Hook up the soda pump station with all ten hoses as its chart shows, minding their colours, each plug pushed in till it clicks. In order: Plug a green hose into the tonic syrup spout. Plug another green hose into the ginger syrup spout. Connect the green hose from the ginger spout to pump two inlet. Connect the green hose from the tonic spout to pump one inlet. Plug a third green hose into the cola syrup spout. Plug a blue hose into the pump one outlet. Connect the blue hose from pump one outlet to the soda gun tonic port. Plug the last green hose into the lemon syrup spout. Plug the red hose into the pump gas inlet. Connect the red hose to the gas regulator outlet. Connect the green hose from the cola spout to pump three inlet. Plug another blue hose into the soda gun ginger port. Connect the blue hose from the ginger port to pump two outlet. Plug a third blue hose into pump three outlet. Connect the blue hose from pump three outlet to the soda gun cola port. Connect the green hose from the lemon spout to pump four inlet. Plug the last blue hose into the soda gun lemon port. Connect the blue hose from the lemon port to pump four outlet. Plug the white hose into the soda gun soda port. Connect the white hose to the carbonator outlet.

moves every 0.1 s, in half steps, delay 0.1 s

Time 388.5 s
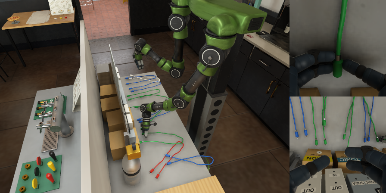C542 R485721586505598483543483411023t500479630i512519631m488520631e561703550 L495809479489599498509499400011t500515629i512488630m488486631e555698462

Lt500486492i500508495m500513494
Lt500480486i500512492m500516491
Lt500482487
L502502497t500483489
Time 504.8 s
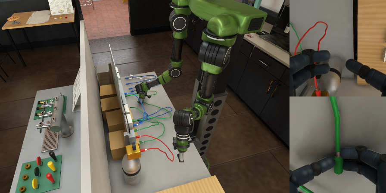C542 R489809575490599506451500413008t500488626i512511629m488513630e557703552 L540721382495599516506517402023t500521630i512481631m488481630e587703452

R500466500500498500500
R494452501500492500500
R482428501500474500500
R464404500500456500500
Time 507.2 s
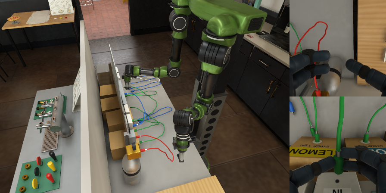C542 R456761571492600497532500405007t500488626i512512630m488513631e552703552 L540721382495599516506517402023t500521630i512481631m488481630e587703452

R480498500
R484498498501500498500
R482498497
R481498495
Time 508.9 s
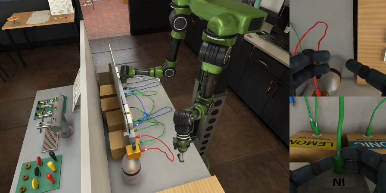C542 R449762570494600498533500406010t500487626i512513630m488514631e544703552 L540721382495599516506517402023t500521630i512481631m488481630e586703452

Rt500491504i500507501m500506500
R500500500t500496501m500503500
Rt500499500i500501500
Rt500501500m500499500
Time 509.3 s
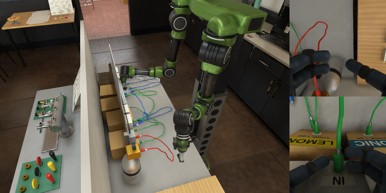C542 R449762570493600498533500406024t500479630i512520631m488520631e545703552 L540721382495599516506517402023t500521630i512481631m488481630e587703452

Rt500501500i500499500
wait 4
R502496501
R500482500
R504462501
R532446507
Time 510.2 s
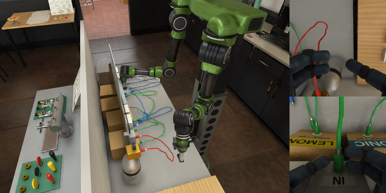C542 R449760570493600498533500406023t500479630i512519631m488519631e545703552 L540721382495599516506517402023t500521630i512481631m488481630e587703452

R565440507500498500500
R592446485498494503500
R601452457496490505500
R601460431494488508500
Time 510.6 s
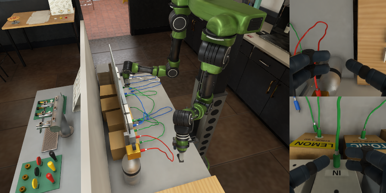C542 R460750569492600497535500406023t500479630i512519631m488519631e559703552 L540721382496599516506516402023t500521630i512481631m488481630e587703452

R595464416494486508500
R591466411493486510500
R590466410491484508500
R591468408491484508500
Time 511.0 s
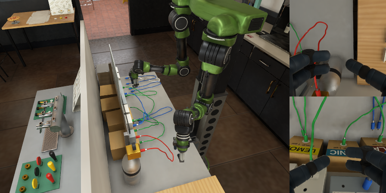C542 R477743554487599493543500410023t500479630i512519631m488519631e578700556 L540721382495599516506517402023t500521630i512481631m488481630e587703452

R591468408491484508500
R591466408491484508500
R591466408490484507500
R589468407490484507500
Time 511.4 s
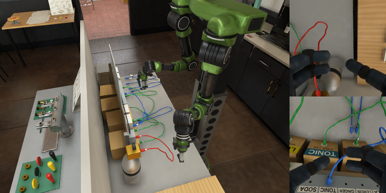C542 R493737538482598488551498414023t500479630i512519631m488519631e588695572 L540721382495599516506517402023t500521630i512481631m488481630e587703452

R588468409490486507500
R588468409490486507500
R587468410490484507500
R579472417489486504500
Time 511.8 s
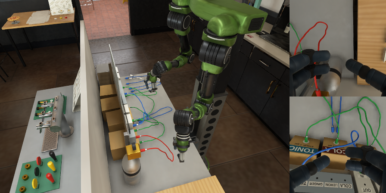C542 R509731522478596481559497419023t500479630i512519631m488519631e577693590 L540721382495599516506517402023t500521630i512481631m488481630e587703452

R567476433490488503500
R543486457493492502500
R521494479
hold
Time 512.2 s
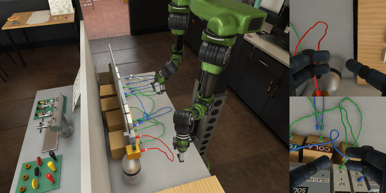C542 R519727511477594475564495424023t500479630i512519631m488519631e565693593 L540721382495599516506516402023t500521630i512481631m488481630e587703452

hold
hold
hold
B495496500
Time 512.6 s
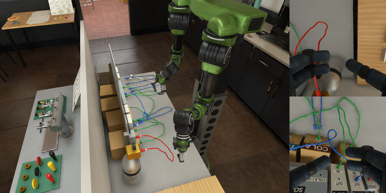C542 R520727511477594474565495424023t500479630i512519631m488519631e565694593 L540721382495599516506517402023t500521630i512481631m488481630e587703452

B485489500
B475480501
B466473501
B459467502
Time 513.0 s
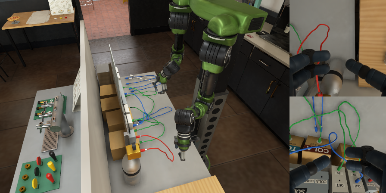C542 R525727517478594475565495424023t500479630i512519631m488519631e572693603 L545722388496598517506517402023t500521630i512481631m488481630e595703462

B454464502
B451462502
B451462501
B453463501
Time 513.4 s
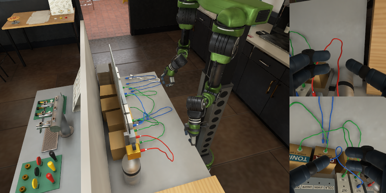C542 R540727536478594474565494424023t500479630i512519631m488519631e584693618 L561721408495599516506516402023t500521630i512481631m488481630e607703478

B457466501
B463471501
B472478501
B481485501
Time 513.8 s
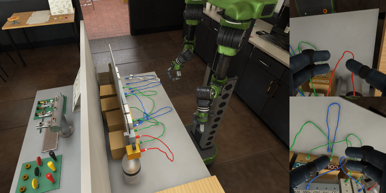C542 R556727557477594474565494424023t500479630i512519631m488519631e601693640 L577721429495599516507516402023t500521630i512481631m488481630e624703499

B491493501
hold
hold
hold
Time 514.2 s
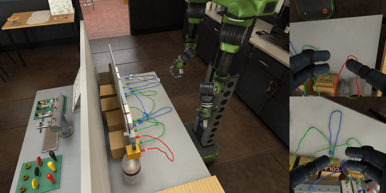C542 R558727560478594473566494425023t500479630i512519631m488519631e603694642 L580721432495599516507516402023t500521630i512481631m488481630e625703502

hold
hold
R506530502494520501500
R505562494490538500500
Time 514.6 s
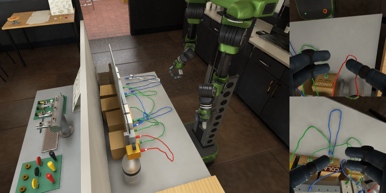C542 R558727559478594474565495425023t500479630i512519631m488519631e602694642 L579721431495599516507517402023t500521630i512481631m488481630e625703502

R501588486484556498500
R501596483480564493500
R501596483479570489500
R503590487479572484500
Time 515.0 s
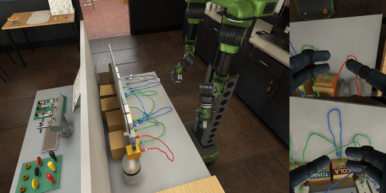C542 R558743557471592473536485408023t500479630i512519631m488519631e602695638 L579721431495599516507516402023t500521630i512481631m488481630e625703502

R503582490482572481500
R502578491483570479500
R500574490487570477500
R500572490490572477500
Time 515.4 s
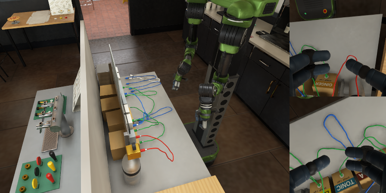C542 R558758555470592477490473404023t500479630i512519631m488519631e604698631 L579721431495599516507516402023t500521630i512481631m488481630e625703502

R500570487494572475500
R500570487497570475500
R500572487501570473500
R500572487504570472500
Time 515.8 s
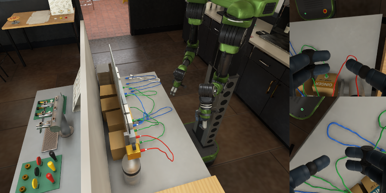C542 R558772553476596486446474420023t500479630i512519631m488519631e603701620 L579721431495599516507516402023t500521630i512481631m488481630e625703502

R500574487510568470500
R499576489513566470500
R499578489510566470500
R500578487505566476500
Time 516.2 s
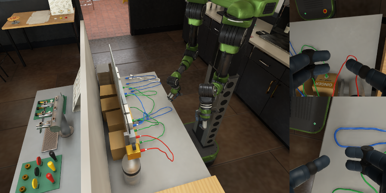C542 R558786551490600500414491449023t500479630i512519631m488519631e596703607 L579721431495599516507516402023t500521630i512481631m488481630e625703502

R501572486498562486500
R501558486493552492500
R502536491494534498500
hold
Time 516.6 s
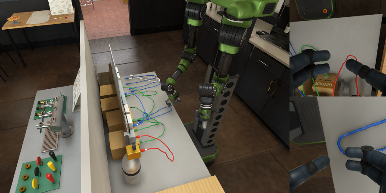C542 R558798548500600502401500484023t500479630i512519631m488519631e592703602 L579721431495599516507517402023t500521630i512481631m488481630e625703502

hold
hold
R498506509498474499500t500501500
R495514514498448499500t500503498i500498499m500498499
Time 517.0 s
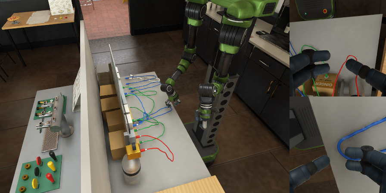C542 R558799548500600501401500487023t500479630i512519631m488519631e592703601 L579721431495599516507517402023t500521630i512481631m488481630e625703502

R491518515498432499500t500503500i500497500m500498500
R492520517500430500500t500503498i500498499m500498499
R492520514500436500500t500501500i500499500m500499500
R495522514500448500500
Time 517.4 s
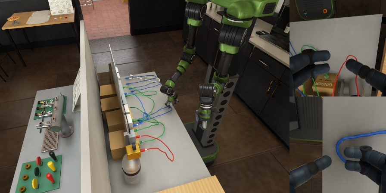C542 R556803550500600500414500449018t500483629i512517630m488517630e589703598 L579721431495599516507517402023t500521630i512481631m488481630e625703502

R495524509500468500500
R499526504t500500501
R502524501
R502520501t500503500i500496500m500496500
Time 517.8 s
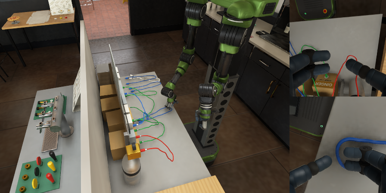C542 R556807552501600500425500434018t500483629i512517630m488517630e587703595 L579721431495599516507517402023t500521630i512481631m488481630e625703502

R502512501t500505500
Rt500505500i500495500m500495500
Rt500504500i500495500m500495500
Rt500504501i500495500m500496500
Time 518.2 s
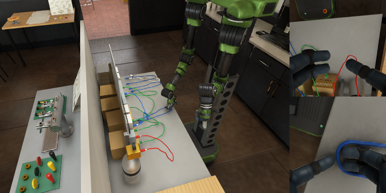C542 R556809552501600500425501434008t500488628i512513630m488513630e586703594 L579721431495599516507517402023t500521630i512481631m488481630e625703502

Rt500504501i500495500m500495500
Rt500503501i500495500m500495500
Rt500504501i500495500m500495500
Rt500499501i500494500m500494500
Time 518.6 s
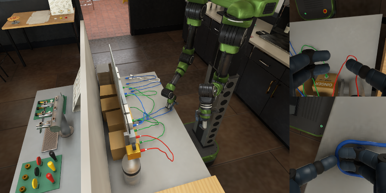C542 R556809552501600500425501434001t500490629i512509631m488509631e587703594 L579721431495599516507517402023t500521630i512481631m488481630e625703502

Ri500494499m500494499
Rt500501499i500498498m500498498
Rt500505498i500497497m500497497
Rt500508496i500495496m500495496
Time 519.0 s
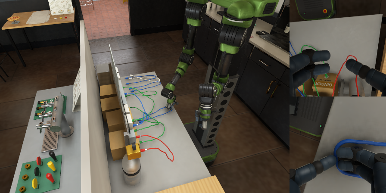C542 R556809552501600500425500434001t500489629i512507632m488507631e586703594 L579721431495599516507517402023t500521630i512481631m488481630e625703502

Rt500510495i500493496m500493496
Ri500493496
hold
hold
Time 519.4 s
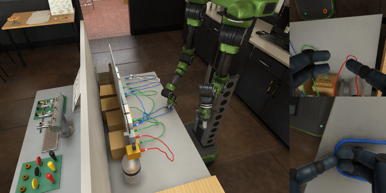C542 R556809552501600500425500434000t500492628i512506631m488507631e586703594 L579721431495599516507517402023t500521630i512481631m488481630e625703502

R503490502
R505478504
R509464505
R514456505500498500500
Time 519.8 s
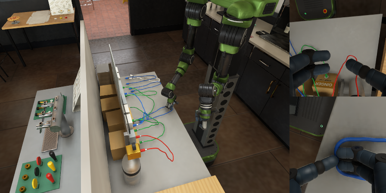C542 R556806552501600500425500434000t500492629i512507631m488507631e588703597 L579721431495599516507517402023t500521630i512481631m488481630e625703502

R523446510500496500500
R531438516499494502500
R535434520496492502500
R539432522494492505500
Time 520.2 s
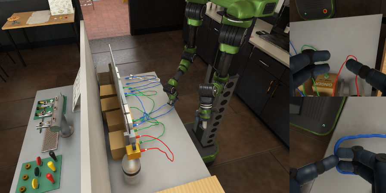C542 R561795554500600499427499431000t500492629i512507631m488507631e595703605 L579721431495599516507517402023t500521630i512481631m488481630e625703502

R540432523490492507500
R544434524487492510500
R551436529485490509500
R554438534487486507500
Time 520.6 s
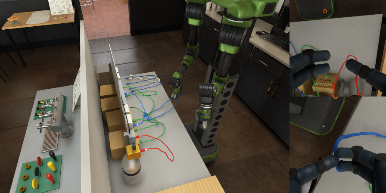C542 R568783558495600492431490428000t500492628i512507631m488507631e604701619 L579721431495599516507517402023t500521630i512481631m488481630e625703502

R553444543488478506500
R543454553491470505500
R516472565498452503500
R487488576506436499500
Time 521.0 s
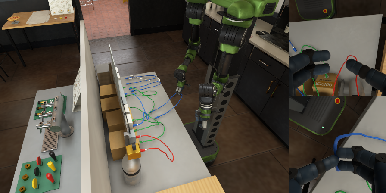C542 R575775566493599485443484420000t500492628i512507631m488506631e609697631 L579721431495599516507517402023t500521630i512481631m488481630e625703502

R467502583515426497500
R457508583520424497500
R453514585523422500500
R449518582520422503500
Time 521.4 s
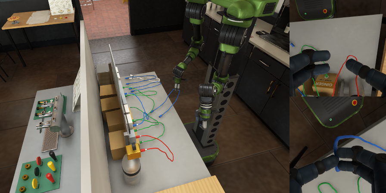C542 R569775580501600491483491402000t500492628i512507631m488506631e616695633 L579721431495599516507517402023t500521630i512481631m488481630e625703502

R447526578515424504500
R442532572509428505500
R438540564505432504500
R438544558502434504500
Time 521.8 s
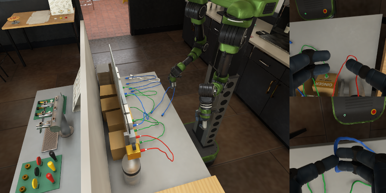C542 R558781595502600499534499406000t500492628i512507631m488506631e626693628 L579721431495599516507516402023t500521630i512481631m488481630e625703502

R436548554502434504500
R435548551502436504500
R431542540502448504500
R427534529502462504500
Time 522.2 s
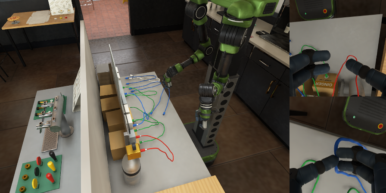C542 R547789603502600500567499425000t500492628i512507631m488506631e631694613 L580721431495599516507516402023t500521630i512481631m488481630e625703502

R430528522500476503500
R443526522500486503500
R455526526500490503500
R466530532500490503500
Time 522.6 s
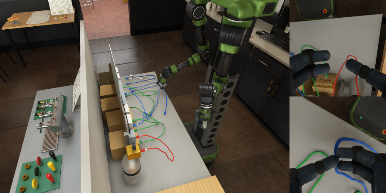C542 R535795607501600500575500434000t500492628i512507631m488506631e624698606 L579721431495599516507517402023t500521630i512481631m488481630e625703502

R475532536502488501500
R484534541500488500500
R493536542500488500500
R501536544499488502500
